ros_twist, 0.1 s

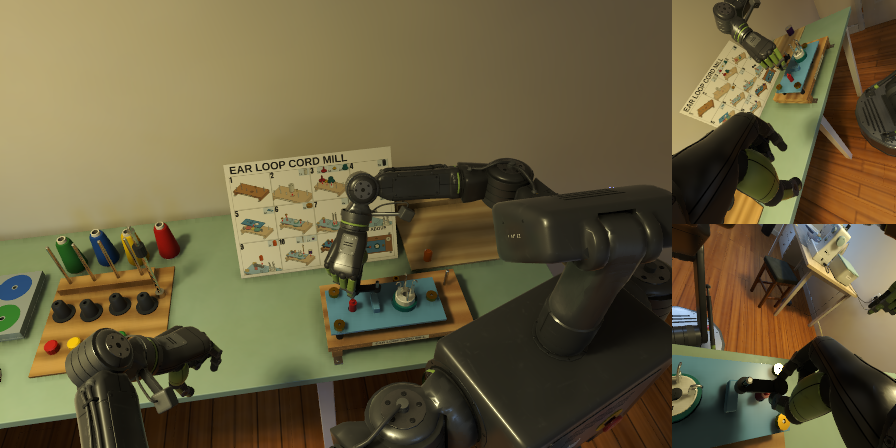R 417 82 918, -1 -1 -100, -65 76 0, 8, tips 17 30 124, 17 62 125, 6 45 63, -10 43 56, -22 42 50. L 332 433 996, -1 -1 -100, -40 92 0, 25, tips 15 -19 125, 15 -74 125, 7 -44 74, -10 -40 66, -21 -39 60. Base. Camera -144 405 1770, 63 -32 -71, -48 -88 -3

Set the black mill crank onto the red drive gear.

right_twist: {linear: {x: 0.001, y: -0.001, z: -0.030}, angular: {x: 0.00, y: 0.00, z: 0.00}}
right_gripper: {position: 0.000}
right_thumb: {thumb_x: 0.000, thumb_y: 0.000, thumb_z: 0.000}
right_index: {index_x: 0.000, index_y: 0.000, index_z: 0.000}
right_middle: {middle_x: 0.000, middle_y: 0.000, middle_z: 0.000}
right_ring: {ring_x: 0.000, ring_y: 0.000, ring_z: 0.000}
right_little: {little_x: 0.000, little_y: 0.000, little_z: 0.000}
left_twist: {linear: {x: 0.001, y: -0.005, z: 0.002}, angular: {x: 0.00, y: 0.00, z: 0.00}}
left_gripper: {position: 0.025}
left_thumb: {thumb_x: 0.000, thumb_y: 0.000, thumb_z: 0.000}
left_index: {index_x: 0.000, index_y: 0.000, index_z: 0.000}
left_middle: {middle_x: 0.000, middle_y: 0.000, middle_z: 0.000}
left_ring: {ring_x: 0.000, ring_y: 0.000, ring_z: 0.000}
left_little: {little_x: 0.000, little_y: 0.000, little_z: 0.000}
cmd_vel: {linear: {x: 0.000, y: 0.000}, angular: {z: 0.00}}
